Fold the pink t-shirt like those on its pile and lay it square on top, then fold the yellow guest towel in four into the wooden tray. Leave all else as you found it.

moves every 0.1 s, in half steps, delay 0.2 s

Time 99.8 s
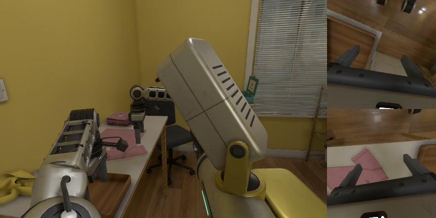C517 R469594449500600500497500400110e540551458 L450593354500600500497500400110e469549286

hold
R500496500 L500496500
R500486500e500486500 L500486500e500486500
R500474500e500472500 L500474500e500472500
R500462500e500462500 L500462500e500462500
R500452500e501456498 L500452500e501458502
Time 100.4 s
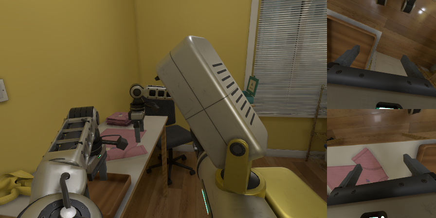C517 R469591449500600500497500400110e540548458 L450589354500600500498500400110e469546286

R500450500e499454498 L500448500e501456502
R500456500e500458500 L500456500e500458500
R500458500e500458500 L500458500e500458500
R500458500e500458500 L500460500e500458500
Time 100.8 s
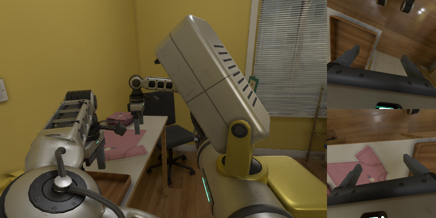C517 R469580449500600500497500400110e540539458 L450579354500600500498500400110e469536286

R500458500e500458500 L500458500e500458500
R500460500e500460500 L500460500e500458500
R500462500e500460500 L500462500e500460500
R500462500e500462500 L500462500e500462500
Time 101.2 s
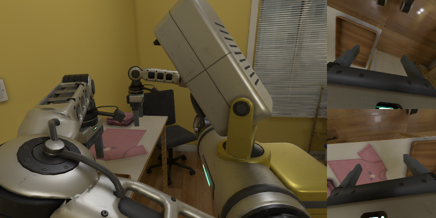C517 R469571449500600500497500400110e540529458 L450570354500600500498500400110e469527286

R500460500e500462500 L500462500e500462500
R500462500e500462500 L500462500e500462500
R500464500e500462500 L500464500e500462500
R500466500e500464500 L500466500e498464499
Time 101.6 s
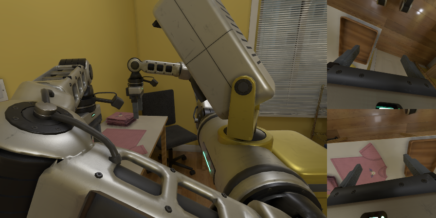C517 R469562449500600500497500400110e540521458 L450561354500600500498500400110e469519286

R500472500e501468502 L500472500e497466497
R500482500e501478504 L500482500e497476497
R500494500
hold
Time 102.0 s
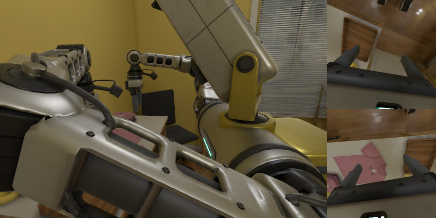C517 R469556449500600500497500400110e540514458 L450555354500600500497500400110e469512286

hold
hold
hold
B500500499
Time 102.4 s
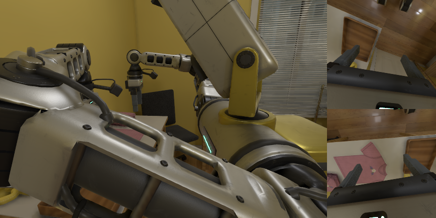C517 R469557449500600500497500400110e540514458 L450555354500600500498500400110e469512286

B500500495
B500500488
B500500481
B500500475
R502500501 B500500469
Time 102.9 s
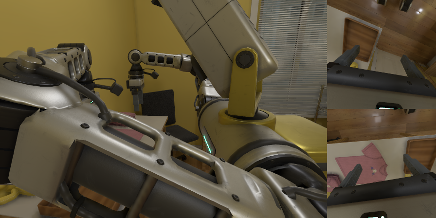C517 R472556451500600500495500400110e544514459 L451555357500600500495500400110e467512288

B500500463
L501500502 B500500457
B500500451
B500500446
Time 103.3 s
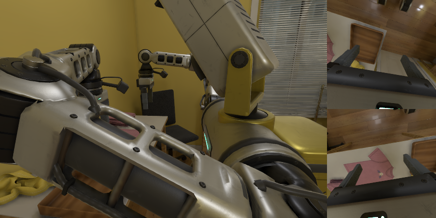C517 R484557458500600500485500401110e558514458 L453555367500600500485500401110e463512298

R502500501 B500500441
B500500437
B500500433
B500500429
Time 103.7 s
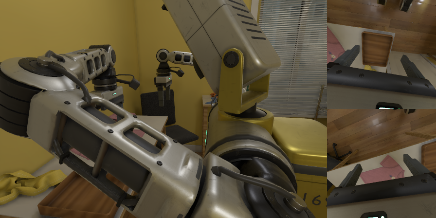C517 R510557469500600500466500406110e580515455 L462555385500600500466500406110e458512314

B500500425
B500500422
B500500420
R502498501 B500500419
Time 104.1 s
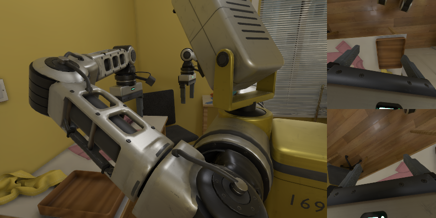C517 R537557474500600500448500415110e606515445 L473555401500600500448500414110e455512335

B500500417
R500500500 B500500416
L502500501 B500500416
B500500417
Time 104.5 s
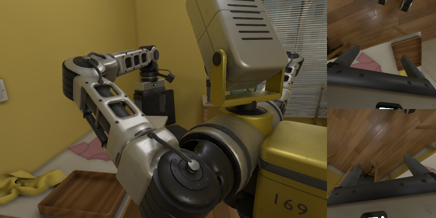C517 R577556472500600500426500433110e632515427 L495555420500600500426500432110e458512359

B500500417
B500500418
B500500420
B500500422
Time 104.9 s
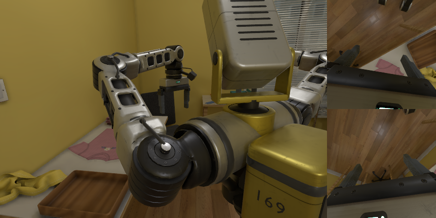C517 R611557460500600500411500453110e653515403 L519555431500600500412500453110e468512381

B500500425
B500500428
B500500432
B500500436
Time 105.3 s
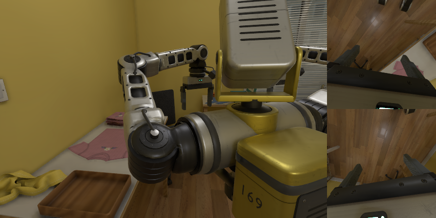C517 R635557445500600500404500472110e666515377 L539555435500600500404500472110e481512399

B500500440
L498500499 B500500445
B500500451
B500500456
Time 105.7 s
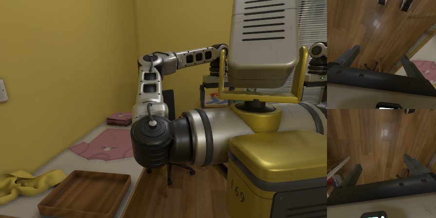C517 R655556426500600500400500491110e672515355 L558555435500600500400500491110e494512410

R498500501 B500500461
B500500468
L499500502 B500500474
B500500480
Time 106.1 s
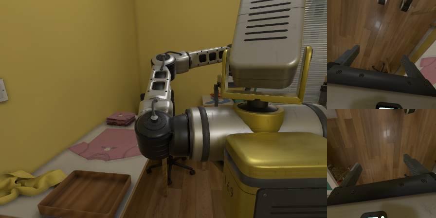C517 R666557411500600500400500506110e673514340 L572555433500600500400500505110e503512416

B500500487
R499500502 L498500499 B500500494
hold
hold
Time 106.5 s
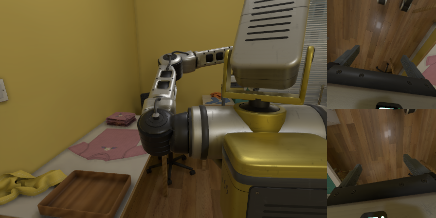C517 R669557406500600500400500510110e673514335 L576555432500600500400500510110e506512418

hold
hold
B502500500
B508500500
B515500500
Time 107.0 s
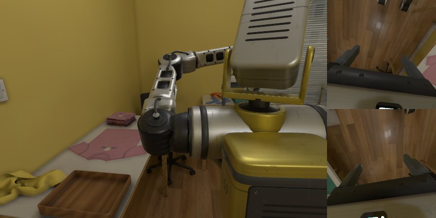C517 R669556406500600500400500510110e673514336 L576555432500600500400500510110e506512419

B523500500
B531500500
B538500500
B544500500
